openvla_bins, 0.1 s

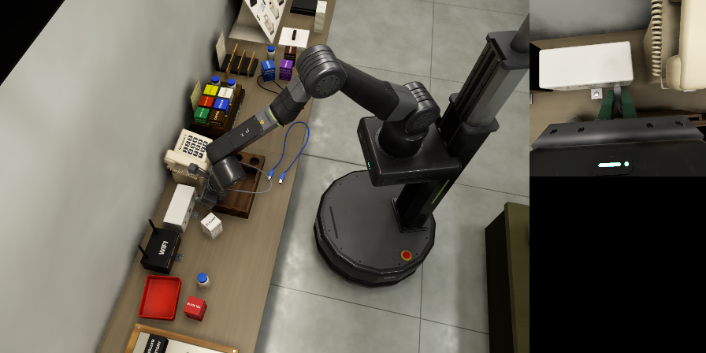R -207 71 1383, -48 36 80, 23 -83 51, 12. Base. Camera 1253, 0 -53 -85

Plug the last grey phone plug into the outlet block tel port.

126 128 128 128 128 128 16 128 128 128
